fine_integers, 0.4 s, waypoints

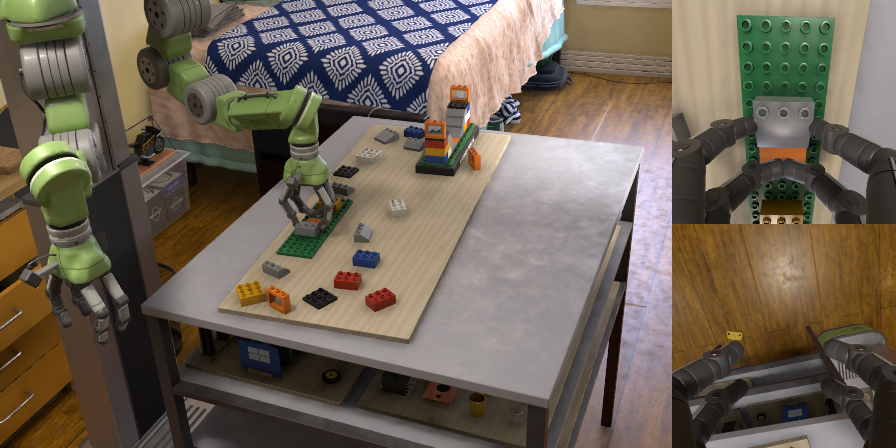R 387 -552 180, 0 0 -100, -98 19 0, 66, tips 18 -41 146, 18 41 146, -18 41 146, -18 -41 146. L 438 68 48, -1 0 -100, -100 -8 1, 40, tips 19 27 146, 18 -29 146, -18 -5 139, -18 5 139. Base. Camera 1242 -1357 923, -41 78 -48, 90 43 -7
38708,-55204,18017,-19980,24218,14,6629,1841,-4082,14638,1842,4147,14627,-1842,4061,14622,-1842,-4058,14622,43817,6804,4757,23066,-21260,-60,4024,1854,2712,14604,1842,-2913,14632,-1842,-481,13901,-1842,485,13927,0,0,0

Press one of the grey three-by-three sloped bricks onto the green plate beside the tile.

38750,-55227,18105,-19987,24217,9,6635,1841,-4074,14642,1842,4113,14625,-1842,4117,14607,-1842,-4117,14606,43832,6884,4289,23207,-21173,-39,2544,1851,-1175,12738,1842,2417,11638,-1842,1927,12204,-1842,-1925,12222,17,18,-2
